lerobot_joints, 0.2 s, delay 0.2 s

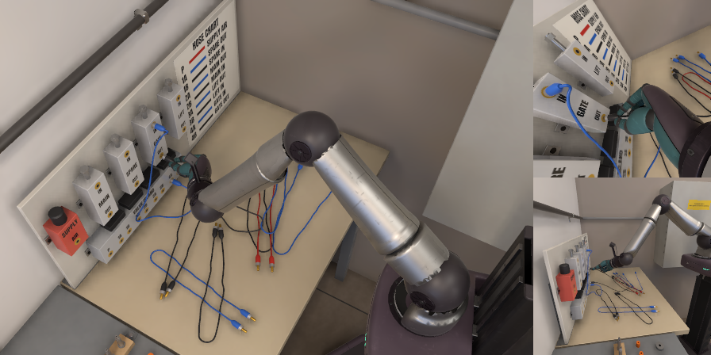R joints 23 58 17 87 61 -52 43, 701 -256 184, 89 -24 -39, -34 -92 -21, 0, tips 15 38 125, 16 58 126, 7 44 74, -10 40 66, -21 39 60. Torso joints 791. Base. Camera 245 507 1280, 16 -57 -80, -96 -27 0
{"j1.pos": 22.8, "j2.pos": 58.0, "j3.pos": 16.5, "j4.pos": 87.2, "j5.pos": 60.8, "j6.pos": -51.7, "j7.pos": 42.8, "grip.pos": 0, "thumb_x.pos": 14.6, "thumb_y.pos": 37.7, "thumb_z.pos": 125.3, "index_x.pos": 15.8, "index_y.pos": 57.5, "index_z.pos": 126.0, "middle_x.pos": 6.7, "middle_y.pos": 43.8, "middle_z.pos": 74.0, "ring_x.pos": -9.7, "ring_y.pos": 40.2, "ring_z.pos": 65.9, "little_x.pos": -21.4, "little_y.pos": 38.9, "little_z.pos": 60.0, "t1.pos": 790.7, "forward.pos": 0.0, "left.pos": 0.0, "turn_left.pos": 0.0}

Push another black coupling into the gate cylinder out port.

{"j1.pos": 22.8, "j2.pos": 58.2, "j3.pos": 16.5, "j4.pos": 86.7, "j5.pos": 61.1, "j6.pos": -51.6, "j7.pos": 42.3, "grip.pos": 0, "thumb_x.pos": 15.6, "thumb_y.pos": 48.5, "thumb_z.pos": 122.2, "index_x.pos": 17.7, "index_y.pos": 47.7, "index_z.pos": 123.1, "middle_x.pos": 6.7, "middle_y.pos": 43.9, "middle_z.pos": 69.8, "ring_x.pos": -9.7, "ring_y.pos": 40.2, "ring_z.pos": 61.7, "little_x.pos": -20.5, "little_y.pos": 38.9, "little_z.pos": 56.8, "t1.pos": 790.7, "forward.pos": 0.1, "left.pos": 0.0, "turn_left.pos": 0.0}
